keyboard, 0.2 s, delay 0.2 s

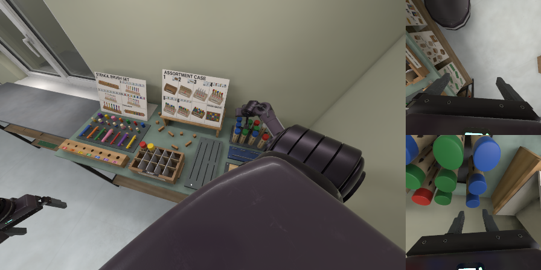R 251 672 641, 1 82 57, -100 0 1, 42. L -556 565 48, 0 100 0, -76 0 -65, 110. Base. Head -41 54. Camera 1633, 0 81 58, 100 0 0

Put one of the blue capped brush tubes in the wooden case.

R> a1 s1
